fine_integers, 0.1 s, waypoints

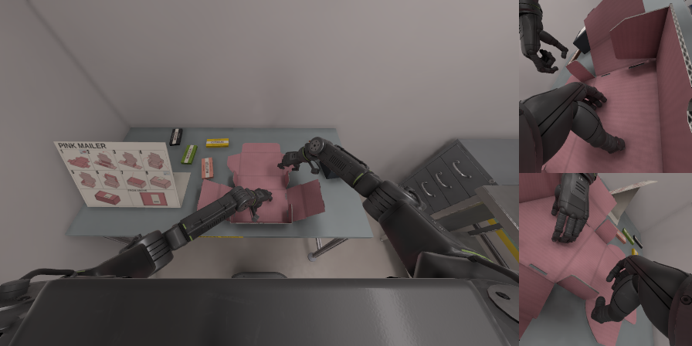R 580 -131 86, 14 -2 -99, 15 99 0, 18, tips 14 18 90, 14 61 91, 5 37 62, -8 34 56, -18 33 50. L 438 -14 14, 1 0 -100, -64 77 -1, 69, tips 13 1 104, 18 -81 105, 3 -79 105, -11 -80 103, -23 -80 90. Base. Head 0 56. Camera 122 0 736, 56 0 -83, 0 -100 0
58039,-13110,8632,2223,29942,-171,1836,1431,1757,9043,1408,6055,9117,507,3651,6248,-832,3383,5560,-1756,3293,4988,43837,-1412,1400,-10644,29412,-83,6880,1275,130,10378,1781,-8116,10477,332,-7903,10468,-1069,-8047,10259,-2283,-8018,8969,0,0,0,-7,9762

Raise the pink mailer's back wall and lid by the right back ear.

58140,-13111,8359,2247,29945,-177,1347,1431,2257,9043,1408,5555,9117,507,3624,6270,-840,3399,5479,-1799,3294,5026,43773,-1304,756,-10703,29519,268,7165,1344,49,10386,1781,-8016,10577,332,-8703,10668,-1071,-8064,10258,-2299,-8170,8968,8,65,0,-3,9761
